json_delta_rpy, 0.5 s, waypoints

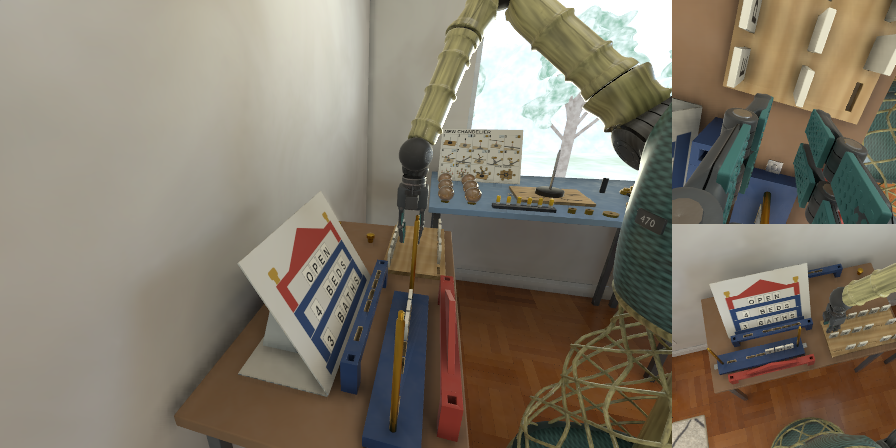R 575 -281 123, -1 0 -100, -99 16 1, 30. Camera 671 581 515, 13 -91 -39, -99 -13 -2

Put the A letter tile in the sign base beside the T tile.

{"arm": {"position": {"x": -18.5, "y": -21.7, "z": -43.5}, "rotation": {"roll": -0.4, "pitch": 0.3, "yaw": -0.1}}}
